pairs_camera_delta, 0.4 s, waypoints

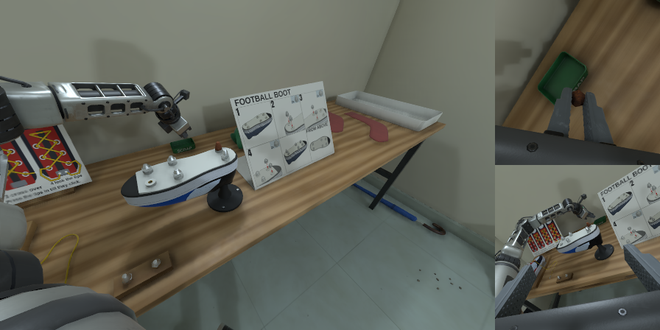R 280 24 112, -75 -27 60, 65 -13 75, 110. L -251 -124 660, -5 27 96, 73 66 -15, 16. Base. Camera 428, 0 -78 -62

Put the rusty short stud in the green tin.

R: position x=+0 y=+0 z=+0 | L: position x=-39 y=+3 z=+49 rotation rx=-0.2 ry=+1.1 rz=+12.6 grip=-16 | base forward=+0 left=+0 turn_left=+0.0
